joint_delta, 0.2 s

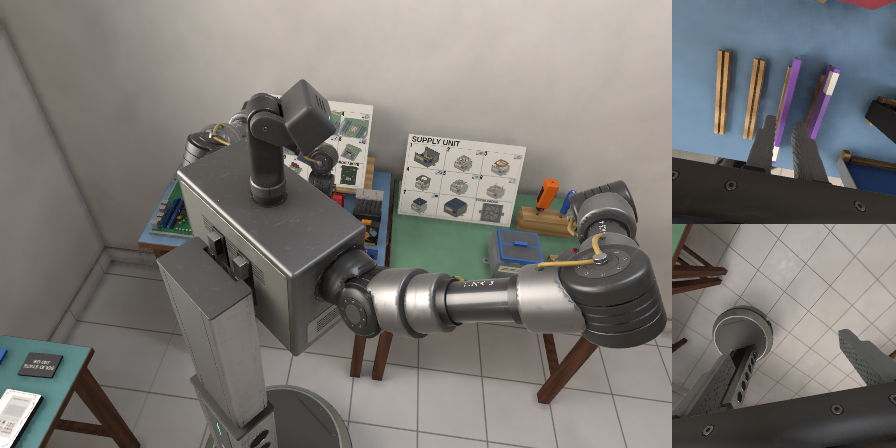R joints -15 130 15 114 -69 33 131, 400 -490 1320, 0 0 -100, 0 -100 0, 110. L joints 65 38 -97 100 -70 -23 7, 439 268 912, 0 0 -100, 62 -78 0, 18. Torso joints 930. Base. Camera -340 -548 2129, 50 47 -73, 72 -69 4

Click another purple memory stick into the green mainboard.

R500500500500500500500500 L489496497482515495484501 B500500500
